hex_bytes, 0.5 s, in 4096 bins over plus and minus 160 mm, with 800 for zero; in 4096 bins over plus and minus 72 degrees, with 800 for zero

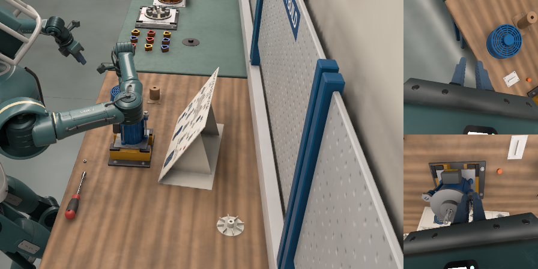R -221 1023 1640, 0 100 0, -18 0 98, 9. L -445 1026 1959, 34 87 37, 73 0 -68, 20. Base. Camera 1211, 3 57 82, 100 -6 0

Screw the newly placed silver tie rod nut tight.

800801802804801E66FFF800800800800800800D16800800800
